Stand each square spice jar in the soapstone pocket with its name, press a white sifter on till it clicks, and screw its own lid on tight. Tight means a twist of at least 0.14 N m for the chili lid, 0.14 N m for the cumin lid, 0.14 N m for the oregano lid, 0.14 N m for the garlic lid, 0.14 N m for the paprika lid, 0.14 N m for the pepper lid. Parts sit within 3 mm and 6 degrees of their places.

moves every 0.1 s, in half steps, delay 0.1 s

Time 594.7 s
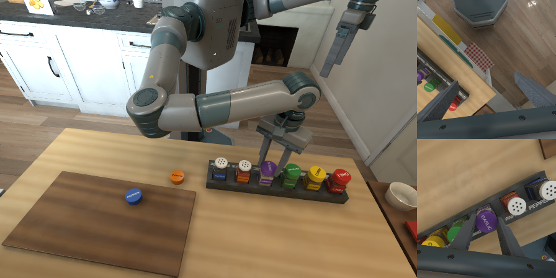C543 R552626357500600499430500572046e469575359 L605572421500600500566500575128e635517500

R502500504500530498500
hold
hold
hold
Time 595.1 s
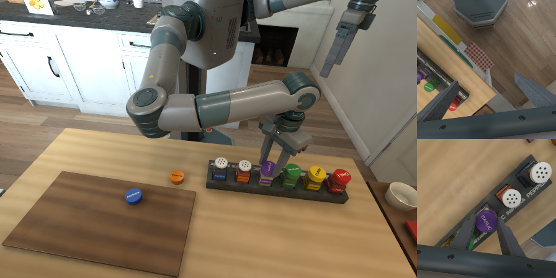C543 R552626357500600500448500586046e469575359 L605572421500600500566500575128e635517500

hold
R500498502500500500500
hold
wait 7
R500498502500500500514
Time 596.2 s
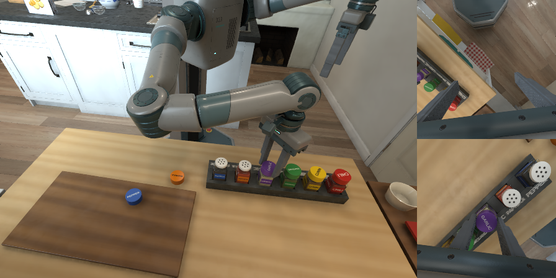C543 R552626357499600500449500586046e469575359 L605572421500600500566500575128e635517500

hold
hold
hold
R500488504500494500500
R500468504500482498500
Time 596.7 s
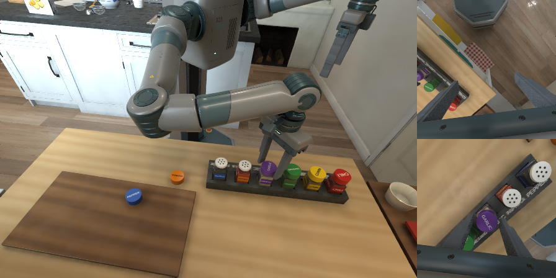C543 R552626357499600500449500586060e469575359 L605572421500600500566500575128e635516500

R494440504500458498500e500458494
R478410505500430500500e486422490
R446404506500406500500e456416493
R404426509500390500500e412434501
